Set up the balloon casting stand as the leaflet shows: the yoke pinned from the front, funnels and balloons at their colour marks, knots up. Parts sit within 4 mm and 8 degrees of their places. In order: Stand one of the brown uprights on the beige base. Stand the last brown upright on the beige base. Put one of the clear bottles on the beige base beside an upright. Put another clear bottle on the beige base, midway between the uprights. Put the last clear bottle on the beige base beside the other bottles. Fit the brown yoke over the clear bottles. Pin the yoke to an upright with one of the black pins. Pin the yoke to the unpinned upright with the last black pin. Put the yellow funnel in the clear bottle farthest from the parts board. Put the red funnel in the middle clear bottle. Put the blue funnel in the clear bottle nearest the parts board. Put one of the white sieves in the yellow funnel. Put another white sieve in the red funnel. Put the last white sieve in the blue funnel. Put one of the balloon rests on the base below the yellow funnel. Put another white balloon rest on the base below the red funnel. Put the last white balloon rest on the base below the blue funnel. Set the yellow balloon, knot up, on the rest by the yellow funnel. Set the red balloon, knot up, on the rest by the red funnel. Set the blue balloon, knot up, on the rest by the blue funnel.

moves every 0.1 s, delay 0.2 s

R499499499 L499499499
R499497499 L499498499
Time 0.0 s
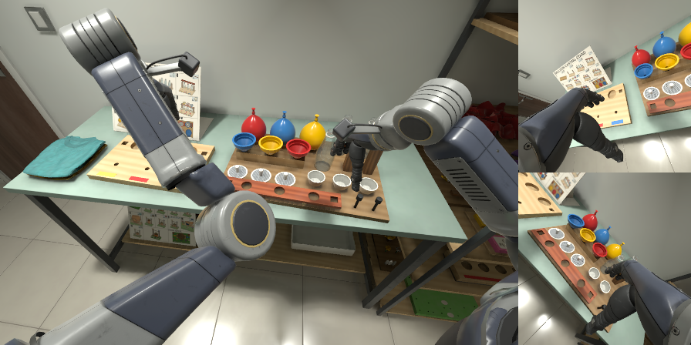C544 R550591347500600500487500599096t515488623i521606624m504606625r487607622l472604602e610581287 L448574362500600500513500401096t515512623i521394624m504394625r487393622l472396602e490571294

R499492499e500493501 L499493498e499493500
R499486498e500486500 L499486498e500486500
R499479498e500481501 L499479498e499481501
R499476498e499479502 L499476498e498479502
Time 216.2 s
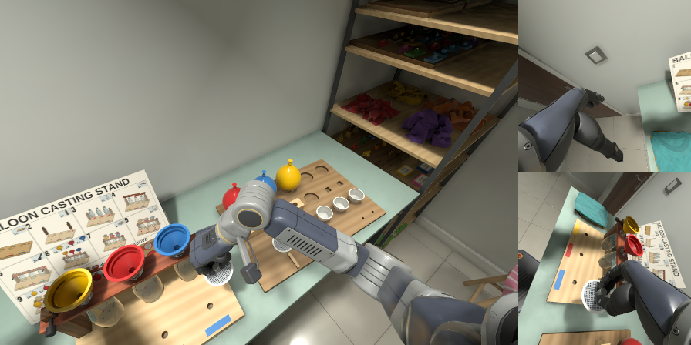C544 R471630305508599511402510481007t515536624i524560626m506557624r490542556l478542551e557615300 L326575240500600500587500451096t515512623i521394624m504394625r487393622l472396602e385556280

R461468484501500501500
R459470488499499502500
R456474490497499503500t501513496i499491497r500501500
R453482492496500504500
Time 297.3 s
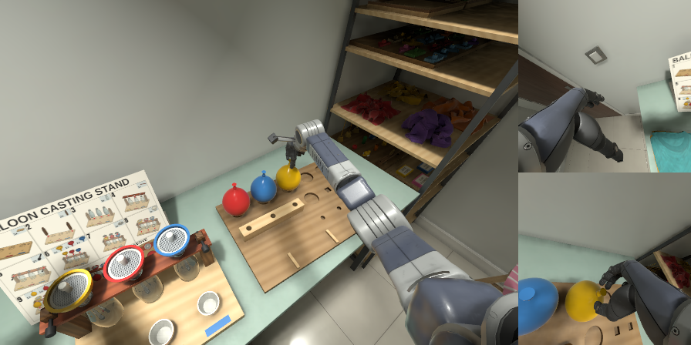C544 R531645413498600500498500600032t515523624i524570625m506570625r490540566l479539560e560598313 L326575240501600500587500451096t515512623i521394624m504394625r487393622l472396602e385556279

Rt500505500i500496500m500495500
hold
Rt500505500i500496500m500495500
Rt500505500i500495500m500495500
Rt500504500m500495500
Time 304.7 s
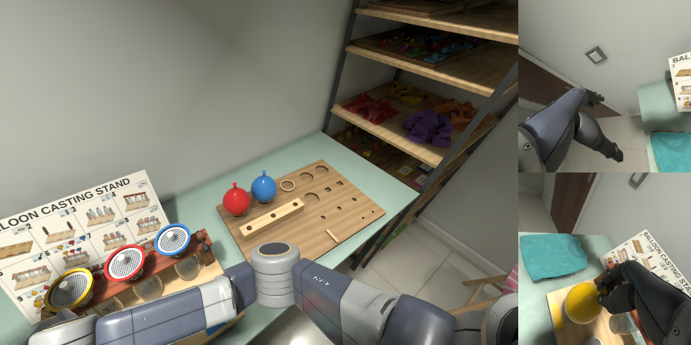C544 R412636266494600499405495531001t515538624i524557626m506553624r490543556l478542551e509605293 L327575241501600500587500451096t515512623i521394624m504394625r487393622l472396602e386556280

R501504500
hold
hold
R502499499t503509497i499492497
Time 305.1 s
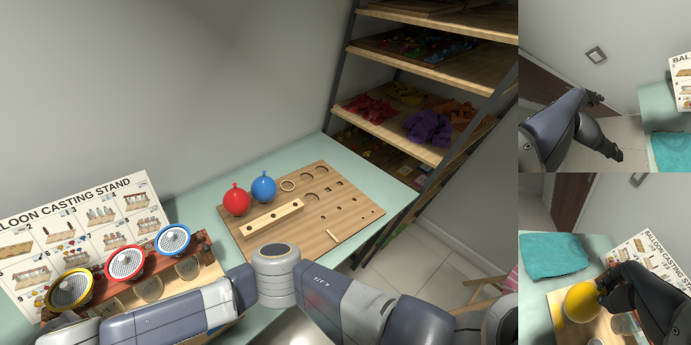C544 R412639266494600499405495531002t515538624i523557625m506553625r490543556l478542551e509606293 L327575241501600500587500451096t515512623i521394624m504394625r487393622l472396602e386556280

Rt501504499i499496499m500499500
Rt500499500i500501500m500501500
R501499499t500498500i499502500m500502500
Rt500497500i500503500m500503500
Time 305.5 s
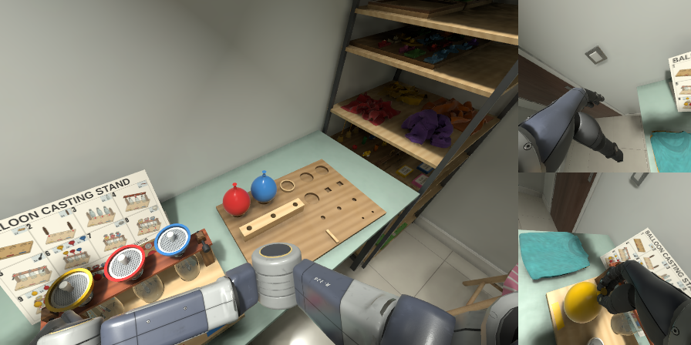C544 R412639266494600499405495531002t515538624i524557625m506553625r490543556l478542551e509606293 L327575241501600500587500451096t515512623i521394624m504394625r487393622l472396602e386556280

Rt500496500i500503500m500504500
Rt500491500i500509500m500513500r500499502l500499501
Rt500489500i500511500m500517500r500498506l501498505
Ri500508500m500512500r500499504l500499503
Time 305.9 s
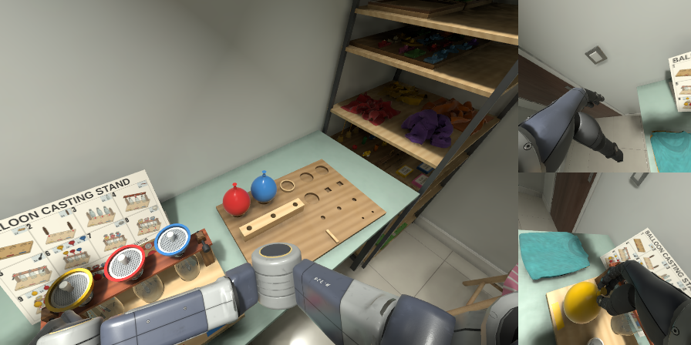C544 R412639266494600499405495531010t514534624i524562626m506557625r490543556l478542551e509606293 L326575241501600500587500451096t515512623i521394624m504394625r487393622l472396602e386556280

Ri500503500m501504500r500497504l501498505
Rr500498504l501499504
Rt501499500l501499504
hold
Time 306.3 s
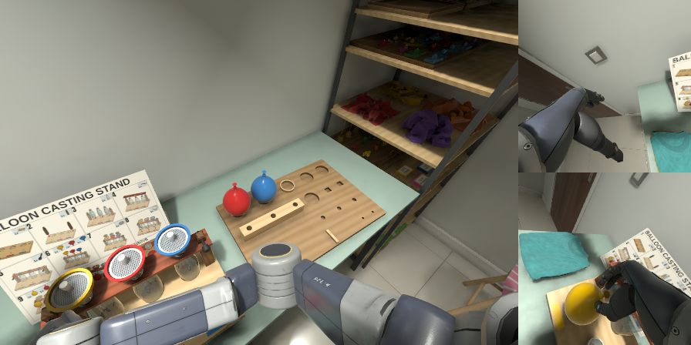C544 R412639266494600499405495531032t514524624i524571626m506571625r490540562l478539556e509606293 L326575241501600500587500451096t515512623i521394624m504394625r487393622l472396602e386556280

Rr500501502
Rl500500501
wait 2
R501498499
R501497499
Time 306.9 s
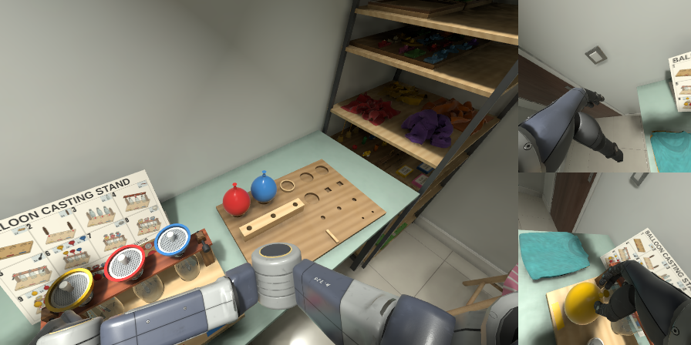C544 R412639266494600499405495531032t515524624i524571626m507570625r490540566l479539560e509606293 L326575241501600500587500451096t515512623i521394624m504394625r487393622l472396602e386556280

R502492499
R503485499
R506482504
R512482510
